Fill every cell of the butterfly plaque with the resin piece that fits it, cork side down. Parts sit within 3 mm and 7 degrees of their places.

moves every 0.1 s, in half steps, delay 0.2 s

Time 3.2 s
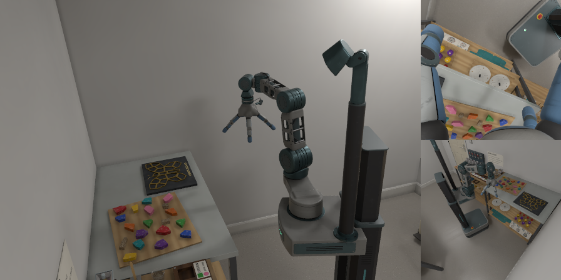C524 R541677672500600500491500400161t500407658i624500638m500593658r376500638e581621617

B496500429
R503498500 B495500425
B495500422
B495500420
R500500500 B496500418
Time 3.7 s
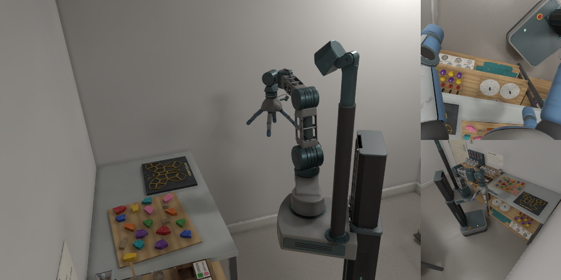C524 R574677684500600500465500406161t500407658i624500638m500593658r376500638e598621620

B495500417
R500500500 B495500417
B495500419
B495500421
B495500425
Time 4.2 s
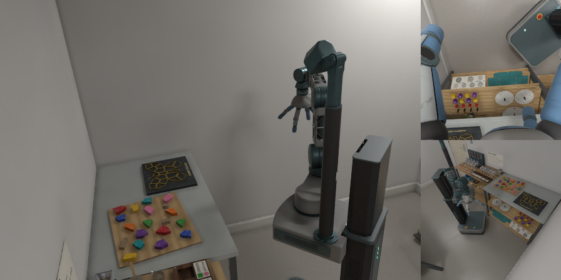C524 R614677686500600500438500422161t500407658i624500638m500593658r376500638e617621617

B496500428
B496500434
B496500440
B497500446
B497500453
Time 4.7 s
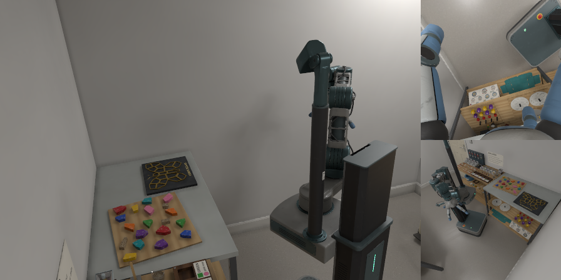C524 R647677677500600500420500441161t500407658i624500638m500593658r376500638e632621611

B498500461
R497498500 B498500469
B498500477
B499500485
R499500502 B500500493
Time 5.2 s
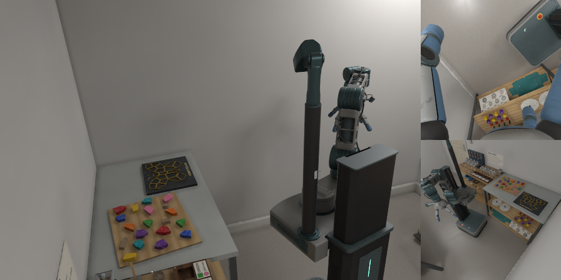C524 R664677669500600500412500453161t500407658i624500638m500593658r376500638e639621606

B502500493
B507500485
B513500471
R500500500 B519500459
R501500498 B523499448
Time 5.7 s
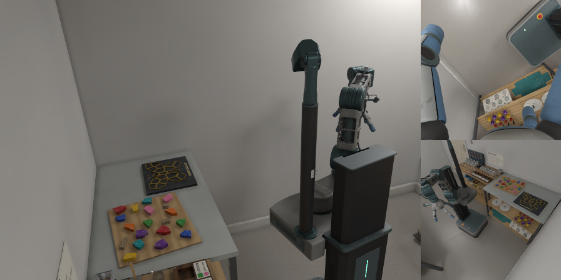C524 R669677669500600500409500459161t500407658i624500638m500593658r376500638e640621607

B527499439
B530498433
B532498429
B533498426
R501500498 B534498426
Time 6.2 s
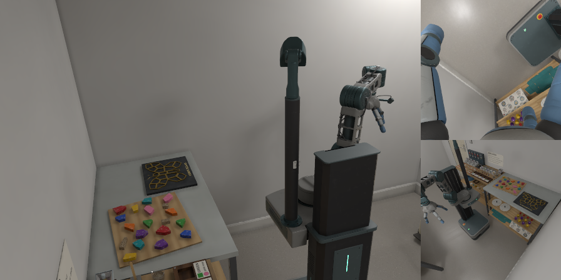C524 R688677665500600500401500483161t500407658i624500638m500593658r376500638e644621612

B533498426
B531498430
B528498437
B524499446
B520499456
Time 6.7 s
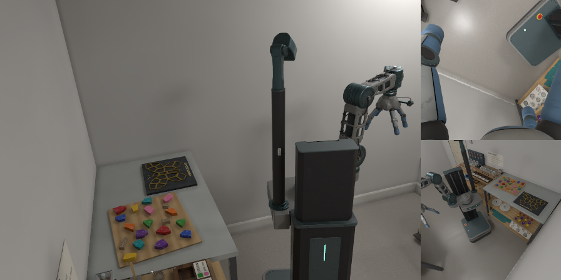C524 R705677657500600500400500507161t500407658i624500638m500593658r376500638e651621616

B515499466
R499500502 B510500478
B504500491
R499498502
hold
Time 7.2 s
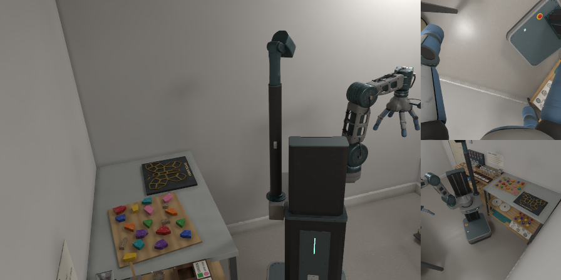C524 R712677652500600500402500518161t500407658i624500638m500593658r376500638e653621618

hold
hold
B500500501
B501500504
B503500510
B505500517
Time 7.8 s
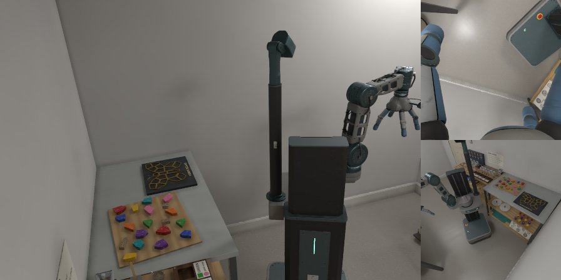C524 R712677652500600500402500518161t500407658i624500638m500593658r376500638e653621618

B507500523
R499500502 B508500528
B509500533
B511500538
B512501542
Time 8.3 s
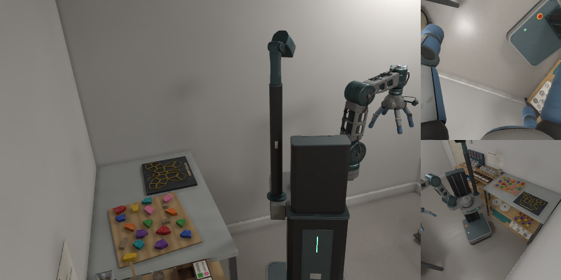C524 R708677664500600500401500510161t500407658i624500638m500593658r376500638e652621626

B514501547
B515501552
R499500502 B517501556
B518501560
B519501564
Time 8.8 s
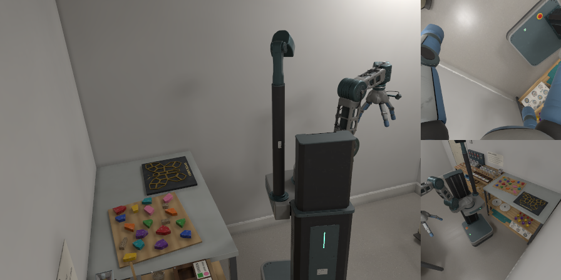C524 R697677690500600500400500493161t500407658i624500638m500593658r376500638e648621643

B520501568
B521502571
R499498502 B521502574
B522502576
B523502578
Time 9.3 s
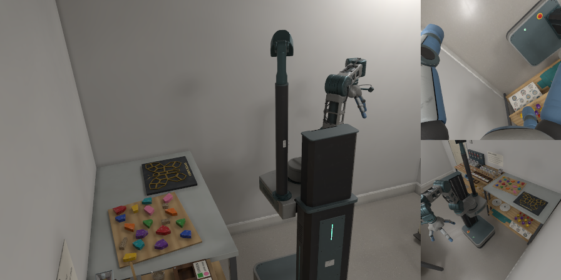C524 R672677722500600500405500468161t500407658i624500638m500593658r376500638e636621665

B524502581
B524502582
B525502583
B525502584
B525502585
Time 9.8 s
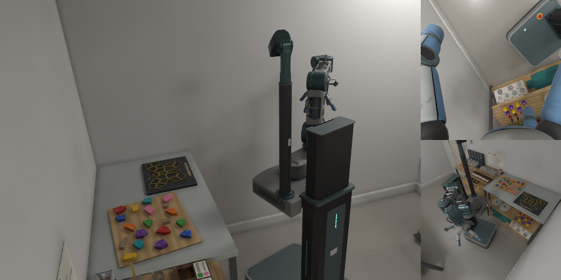C524 R628677753500600500422500438161t500407658i624500638m500593658r376500638e616621686

B525502585
B525503585
B525503584
B524502582
B524502579
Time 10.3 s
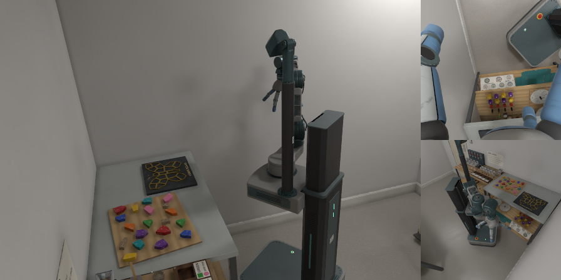C524 R583677767500600500443500418161t500407658i624500638m500593658r376500638e588621700

B524502580
B523502579
B522502576
R501500498 B522502574
B521502571
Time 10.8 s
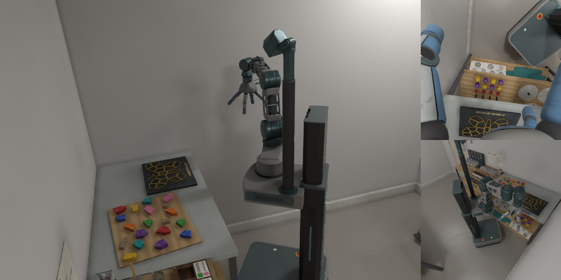C524 R530677766500600500474500404161t500407658i624500638m500593658r376500638e560621705

B520502567
B518502563
B517502559
B516502555
B515502551
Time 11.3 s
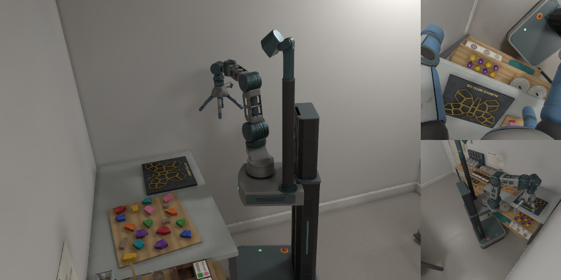C524 R492677754500600500499500400161t500407658i624500638m500593658r376500638e536621702

R502500501 B514502546
B512502542
B511502537
B509502532
B508501527
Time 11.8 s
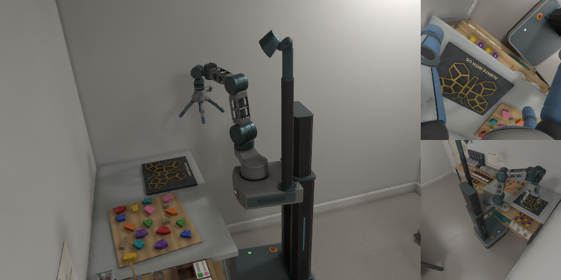C524 R470677741500600500515500401161t500407658i624500638m500593658r376500638e520621697

B506501522
B504501517
R502500501 B503501512
hold
hold
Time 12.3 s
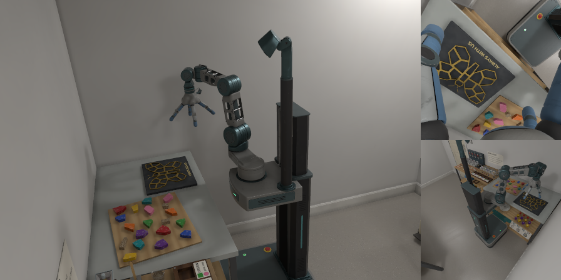C524 R459677733500600500523500403161t500407658i624500638m500593658r376500638e514621693

hold
hold
hold
B500500500
Re509500502
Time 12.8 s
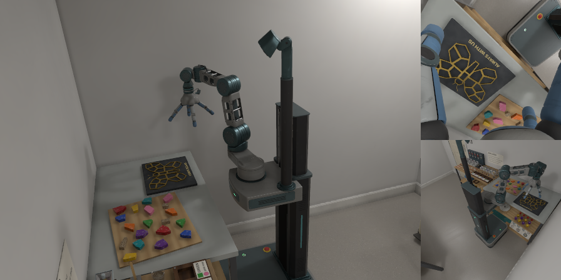C524 R458677733500600500524500403161t500407658i624500638m500593658r376500638e514621693

Re516500503
hold
Re514500502
hold
R501500496t500506500m500494500
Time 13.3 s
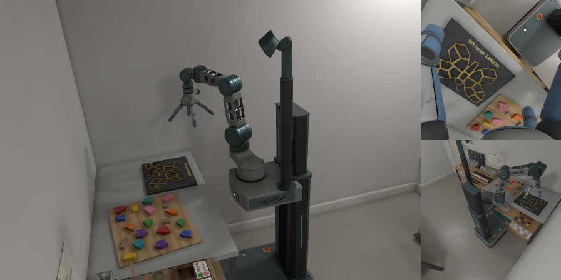C524 R458677733500600500524500403161t500407658i624500638m500593658r376500638e517621694

R498504475500502500500t500512500m500488500e518498486
R498514448500504500500t500511500m500489500
R499522419500506500500t500511499m500489499
R497534404500506500500t500511500m500489500
R495544391500506500500t500511500m500489500
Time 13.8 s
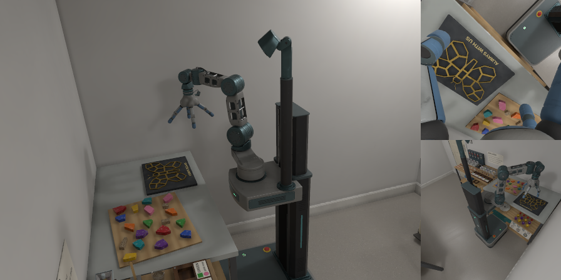C524 R458680723500600500521500402141t500420658i624500638m500580658r376500638e522620690

R495548381500508500500t500512500m500489500
R497548377500510500500t500511500m500489500
R495548376500508500500t500512500m500489500e514504499
R495548376497508500500t500512500m500489500e502504507
R495550376497508500500t500512500m500489500
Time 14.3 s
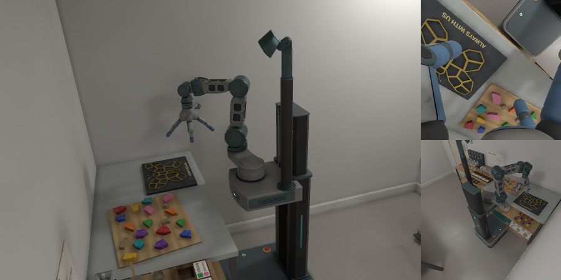C524 R457691695500600501514501401109t500437658i624500638m500565658r376500638e529621685

R495550376497508500500t500512500m500488500
R495548376497508500500t500512500m500488500
R495548376497508500500t500512500m500488500
R495548376498508499500t500512500m500487500
R495550373498508499500t500506500m500487500
